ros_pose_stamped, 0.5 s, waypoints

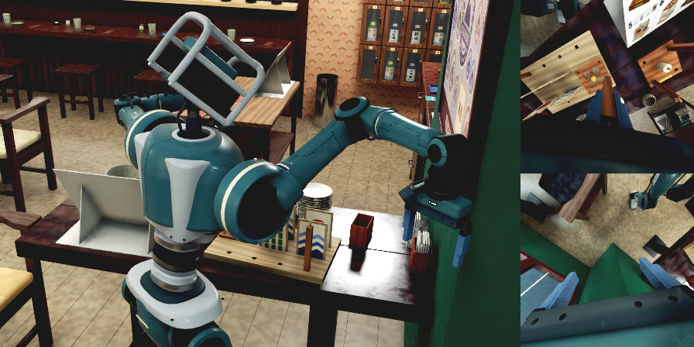R 257 -524 1202, 0 0 -100, 0 100 0, 110. L 387 388 1061, 1 0 -100, 14 99 0, 18. Base. Camera -639 -1062 1800, 58 70 -41, 78 -63 3
right_pose: {position: {x: 0.2567, y: -0.5241, z: 1.2022}, orientation: {x: 0.000, y: 1.000, z: 0.000, w: 0.002}}
right_gripper: {position: 0.1100}
left_pose: {position: {x: 0.3870, y: 0.3882, z: 1.0609}, orientation: {x: 0.070, y: 0.998, z: 0.002, w: 0.004}}
left_gripper: {position: 0.0176}
base: {forward: 0.0000, left: 0.0000, turn_left: 0.000}

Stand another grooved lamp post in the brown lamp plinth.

right_pose: {position: {x: 0.2568, y: -0.5242, z: 1.2019}, orientation: {x: 0.000, y: 1.000, z: 0.000, w: 0.002}}
left_pose: {position: {x: 0.3748, y: 0.5821, z: 1.0608}, orientation: {x: 0.296, y: 0.955, z: 0.005, w: 0.004}}
left_gripper: {position: 0.0004}
base: {forward: -0.0003, left: 0.0001, turn_left: 0.000}
